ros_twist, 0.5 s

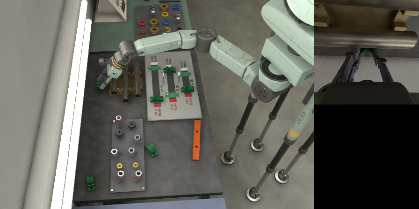R 800 -488 22, 54 -20 -82, 34 94 0, 34. Base. Camera 998 522 1165, -26 -54 -80, -89 45 -1

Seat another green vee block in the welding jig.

twist: {linear: {x: -0.018, y: 0.000, z: 0.060}, angular: {x: -0.01, y: 0.08, z: 0.19}}
gripper: {position: 0.000}
cmd_vel: {linear: {x: 0.000, y: 0.000}, angular: {z: 0.000}}
